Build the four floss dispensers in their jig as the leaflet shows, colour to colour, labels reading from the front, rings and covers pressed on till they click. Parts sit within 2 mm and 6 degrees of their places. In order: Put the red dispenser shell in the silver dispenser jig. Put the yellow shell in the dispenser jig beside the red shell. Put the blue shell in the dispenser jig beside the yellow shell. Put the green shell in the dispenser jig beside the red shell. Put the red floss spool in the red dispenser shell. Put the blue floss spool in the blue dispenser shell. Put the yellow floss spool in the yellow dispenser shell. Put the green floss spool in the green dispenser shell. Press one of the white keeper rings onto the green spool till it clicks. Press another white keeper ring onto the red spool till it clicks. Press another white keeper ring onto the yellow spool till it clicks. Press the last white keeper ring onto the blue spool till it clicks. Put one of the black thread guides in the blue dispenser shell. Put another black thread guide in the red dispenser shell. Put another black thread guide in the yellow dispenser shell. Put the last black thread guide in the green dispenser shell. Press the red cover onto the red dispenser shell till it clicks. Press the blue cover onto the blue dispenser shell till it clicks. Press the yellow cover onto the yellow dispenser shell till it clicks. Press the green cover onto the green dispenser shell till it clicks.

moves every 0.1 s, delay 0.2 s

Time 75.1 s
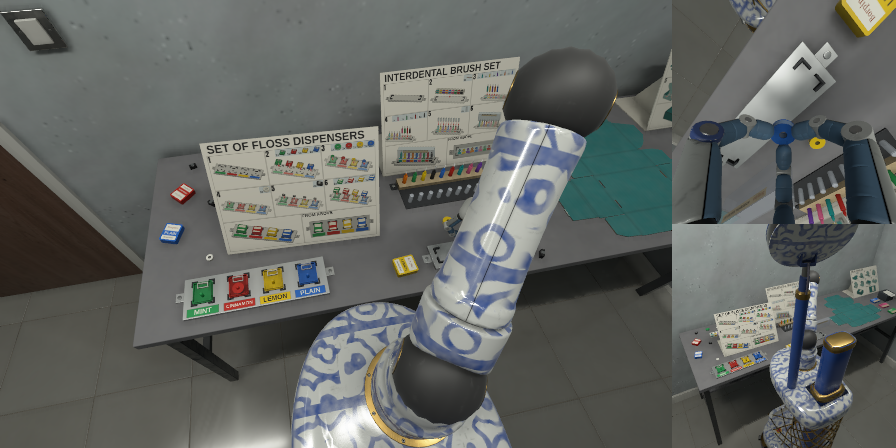C556 R581680358501600501456499590022t500479632i516509633m484509633e557549321 E490557

R433501485499490501500
R433501486499489500500
R433501486500490500500
R433501485500490501500
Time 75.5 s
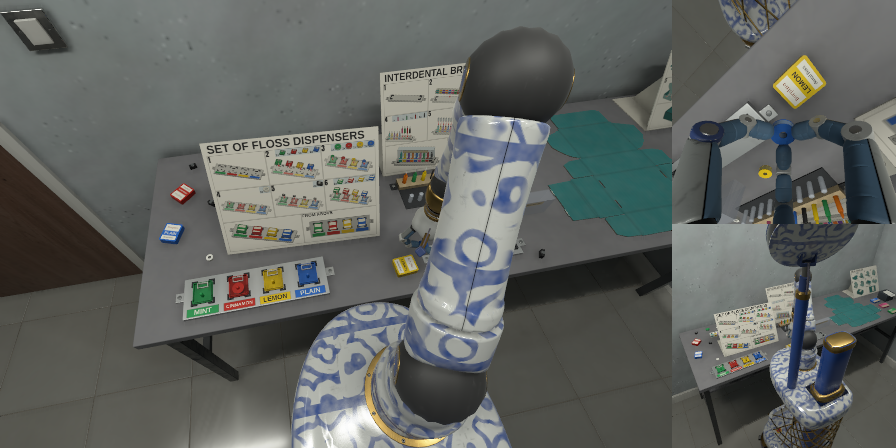C556 R552680351500600500443500582022t500479632i516509633m484509633e543543320 E490557

R433501485499490501500
R433501485499490501500
R432501486500490501500
R434500486500490501500
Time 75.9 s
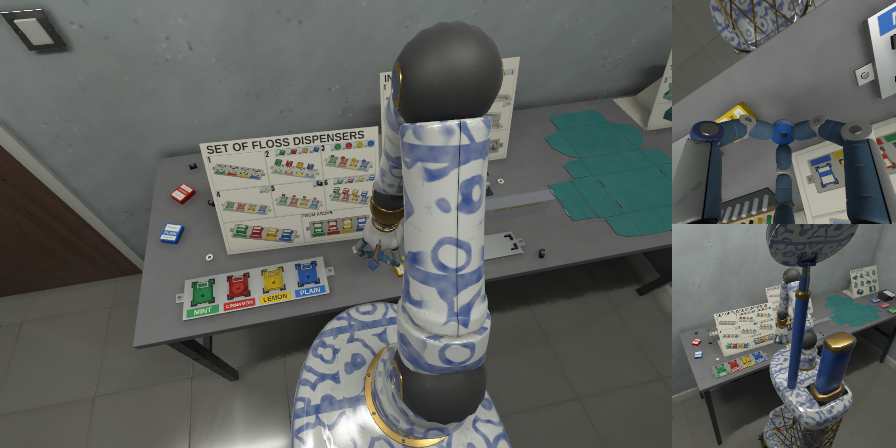C556 R524681345501600500431500573022t500479633i516509633m484509633e526541317 E490557

R434501485500490501500e457503485
R439503486500490501500
R451506489500492501500
R468509493500495501500
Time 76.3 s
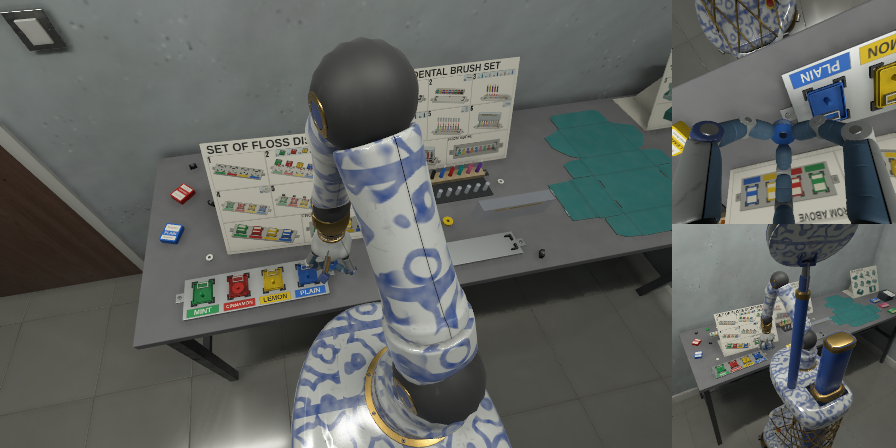C556 R496681339501600500421500562022t500479633i516509633m484509633e507542312 E490557

R485511496
R496510499
hold
hold
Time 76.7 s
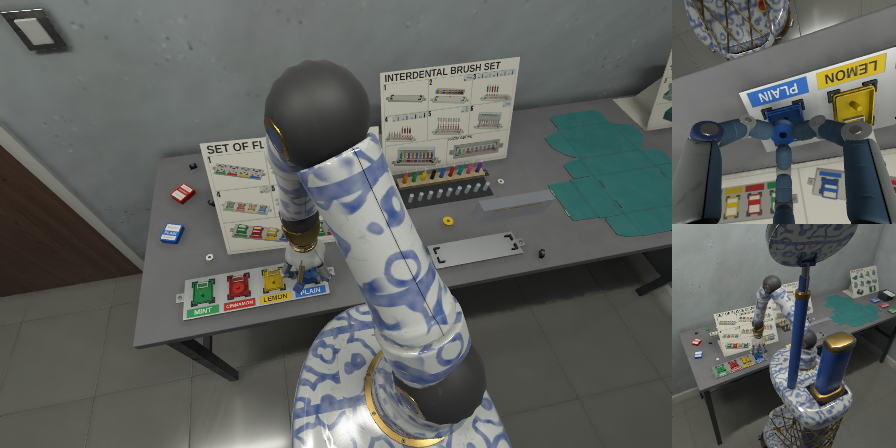C556 R484685336500600500418500557022t500479633i516509633m484509633e497545310 E490557

R500499500
hold
R499500501
R498501501
R497503501
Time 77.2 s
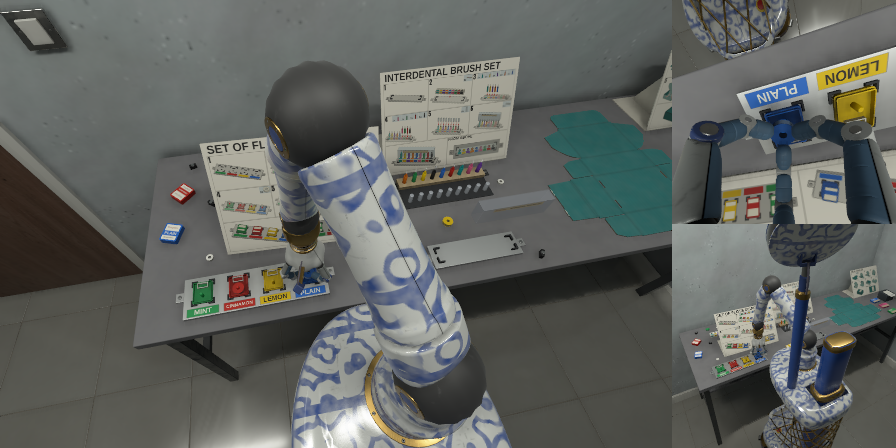C556 R484686336500600500418500557022t500479633i516509633m484509633e497546311 E490557

R498505501
R500507501
R501508500
R500507500
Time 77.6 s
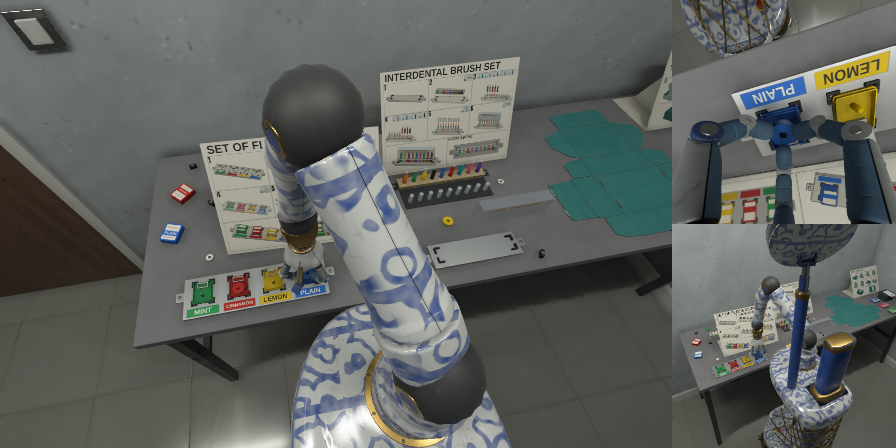C556 R483688337500600500418500557022t500479633i516509633m484509633e496547312 E490557

R500506500
R500504500
R500502500
hold
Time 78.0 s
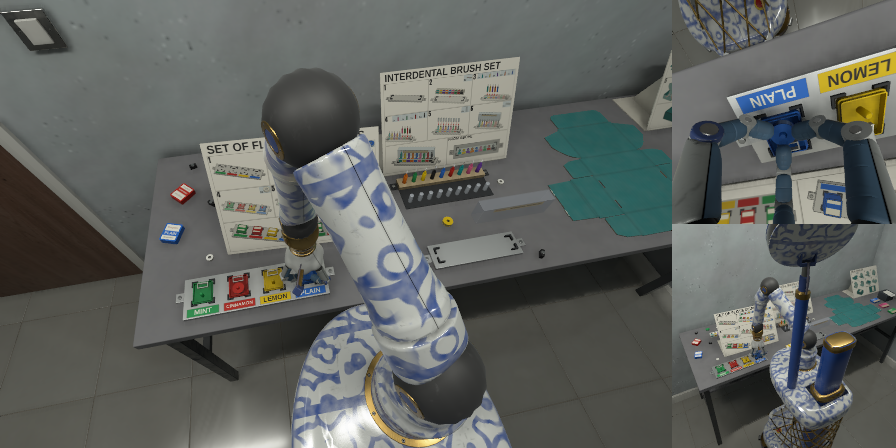C556 R483691337500600500418500557022t500479633i516509633m484509633e495550314 E490557

hold
Rt500502499i497498499m503498498
Rt500499500i499500500m501500500
Ri501501500m499501500
Rt500498500i502501500m498501500
Rt500497500i504502500m496502500
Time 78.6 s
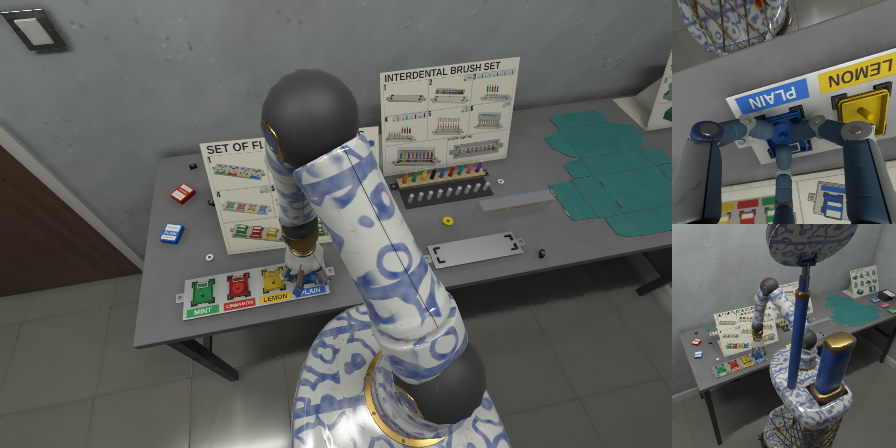C556 R483691337500600500418499557022t500479633i516509633m484509633e495550315 E490557

Rt500493500i508505500m492505500
Rt500495500
hold
hold
